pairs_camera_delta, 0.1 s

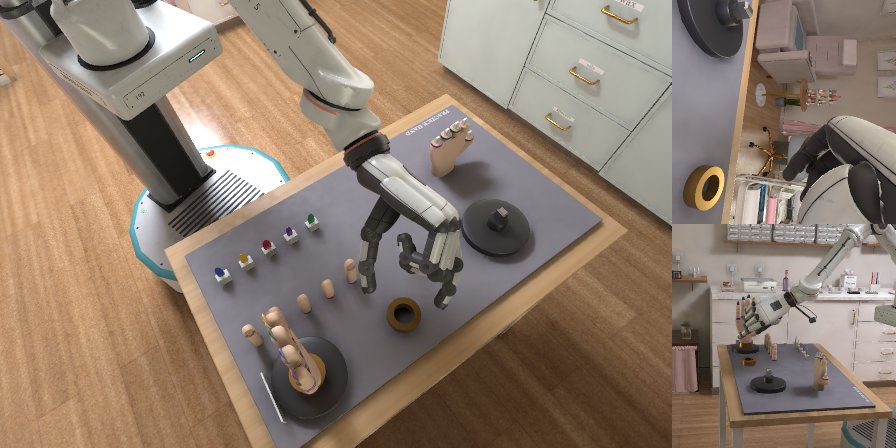R 102 95 538, -12 97 20, 97 17 -20, 55, tips 21 14 177, 21 119 178, 9 62 105, -14 57 94, -30 56 85. Base. Camera 1373, -8 -52 -85

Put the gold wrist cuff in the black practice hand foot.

position x=+10 y=+10 z=+8 rotation rx=-1.4 ry=-2.4 rz=-1.9 grip=-1 thumb thumb_x=+0 thumb_y=+0 thumb_z=+0 index index_x=+0 index_y=+0 index_z=+0 middle middle_x=+0 middle_y=+0 middle_z=+0 ring ring_x=-1 ring_y=+0 ring_z=+0 little little_x=+0 little_y=+0 little_z=+0
